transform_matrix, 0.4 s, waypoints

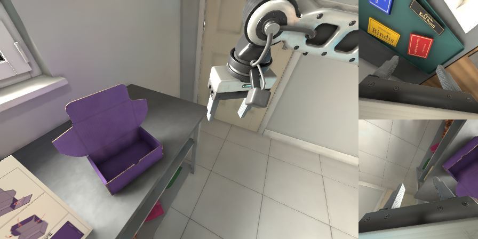R 403 -175 327, 21 0 -98, 0 100 0, 70. L 262 690 127, 2 14 -99, -99 16 0, 94. Base. Head -9 40. Camera 124 -14 560, 76 -12 -64, -16 -99 0
right matrix: -0.978 0.003 0.211 0.403 0.002 1.000 -0.002 -0.175 -0.211 -0.002 -0.978 0.327; gripper: 0.070
left matrix: -0.161 -0.987 0.021 0.262 -0.977 0.163 0.140 0.690 -0.142 0.002 -0.990 0.127; gripper: 0.094
base: 0.000 0.000 0.000
head: -0.158 0.697

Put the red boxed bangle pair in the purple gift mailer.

right matrix: -0.978 0.003 0.210 0.403 0.002 1.000 -0.002 -0.175 -0.210 -0.002 -0.978 0.327
left matrix: -0.163 -0.986 0.019 0.262 -0.977 0.164 0.139 0.685 -0.141 0.004 -0.990 0.052
